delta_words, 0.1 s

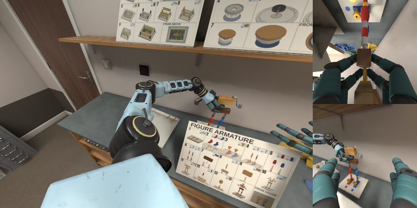R 512 315 245, -10 8 99, 100 0 10, 112, tips 19 -66 131, 19 66 131, -19 66 131, -19 -66 131. L 387 416 484, 77 55 -33, 39 1 92, 17, tips 19 16 130, 19 -17 131, -19 -8 131, -19 9 131. Base. Head 72 38. Camera 652, 0 62 78, 100 0 0

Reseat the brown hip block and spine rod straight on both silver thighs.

R right 0t500500500i500500500m500500500r500500500 L right 1 near 1 tipaway 0 close 15t500478489i500534480m500533476r500469480 B500500500
